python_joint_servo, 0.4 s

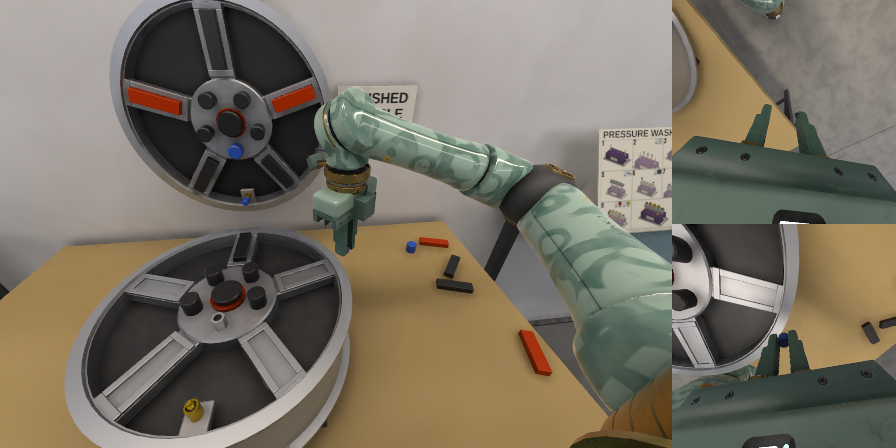R joints 100 51 -69 109 147 -138 -89, 487 -251 237, 1 0 -100, 34 -94 1, 14. L joints 149 85 -115 117 156 -138 102, 385 423 269, -1 0 -100, -28 96 0, 35. Torso joints 235. Base. Head -32 34. Camera 187 -46 528, 71 -44 -56, -52 -85 0
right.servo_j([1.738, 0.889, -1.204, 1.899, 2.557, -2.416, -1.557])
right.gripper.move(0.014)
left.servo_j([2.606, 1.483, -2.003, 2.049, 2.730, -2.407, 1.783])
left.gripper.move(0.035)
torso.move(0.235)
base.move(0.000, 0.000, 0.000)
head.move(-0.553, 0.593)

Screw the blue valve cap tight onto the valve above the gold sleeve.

right.servo_j([1.798, 0.697, -1.263, 1.994, 2.571, -2.339, -1.603])
right.gripper.move(0.000)
left.servo_j([2.607, 1.484, -2.002, 2.049, 2.733, -2.409, 1.784])
